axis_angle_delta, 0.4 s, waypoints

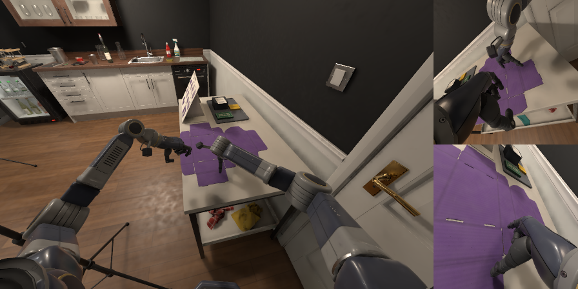R 641 -2 26, 0 0 -100, 97 -22 0, 72, tips 15 -12 123, 15 106 124, 6 44 74, -10 40 67, -21 39 60. L 570 195 112, 5 -10 -99, -47 88 -11, 32, tips 15 -14 108, 16 -79 109, 6 -43 74, -10 -40 66, -21 -39 59. Base. Head 3 40. Camera 119 6 591, 76 4 -65, 5 -100 0

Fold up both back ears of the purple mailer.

right position: 0.2 0.0 -0.2; rotation: 0.15 -0.14 0.98 0.6; gripper: 7.1; thumb: 0.0 0.0 0.0; index: 0.0 0.0 0.0; middle: 0.0 -0.1 0.1; ring: 0.0 -0.1 0.0; little: 0.0 0.0 0.0
left position: 0.0 0.0 0.1; rotation: -0.24 -0.30 0.93 0.2; gripper: 3.2; thumb: 0.0 0.0 0.0; index: 0.0 0.0 0.0; middle: 0.0 0.0 -0.1; ring: 0.0 0.0 -0.1; little: 0.0 0.0 0.0
head: -0.1 0.0
